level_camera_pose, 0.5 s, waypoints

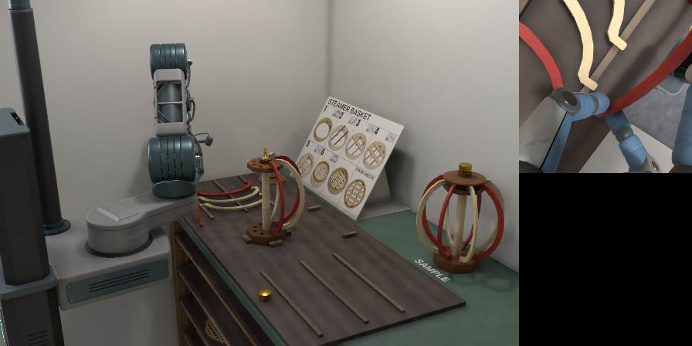R -232 691 1766, 8 96 -26, -96 0 -29, 2, tips 0 -8 157, 114 0 146, 0 13 157, -115 0 146. Base. Camera 753, -1 35 94, 100 2 0
R442673691508596474404500471002t500500500i500500500m500500500r500500500 B500500500

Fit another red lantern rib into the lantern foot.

R446655687501600493401500485000t500505497i490500507m500491495r511500507
